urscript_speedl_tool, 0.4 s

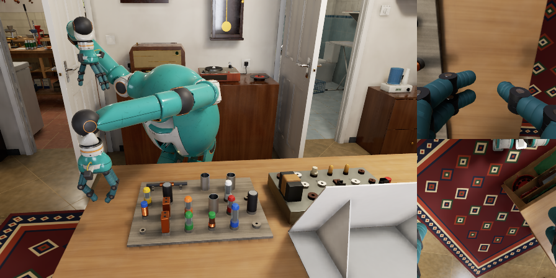R -501 295 1216, 0 100 0, 89 0 -45, 126, tips 0 -75 146, 12 74 147, -12 74 147. L -319 506 701, 1 100 0, -100 1 -9, 23, tips 0 20 145, 12 -20 147, -12 -19 146. Base. Camera 610, 0 41 91, 100 0 0

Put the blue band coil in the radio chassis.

speedl(in_tool([0.000, 0.000, 0.000, 0.00, 0.00, 0.00]), a=5) # right
rq_move(0) # right
set_thumb([0.000, 0.000, 0.000]) # right
set_index([0.000, 0.000, 0.000]) # right
set_middle([0.000, 0.000, 0.000]) # right
speedl(in_tool([0.000, 0.000, 0.000, 0.00, 0.00, 0.00]), a=5) # left
rq_move(208) # left
set_thumb([0.000, 0.000, 0.000]) # left
set_index([0.000, 0.000, 0.000]) # left
set_middle([0.000, 0.000, 0.000]) # left
set_base([-0.042, 0.059, 0.000])
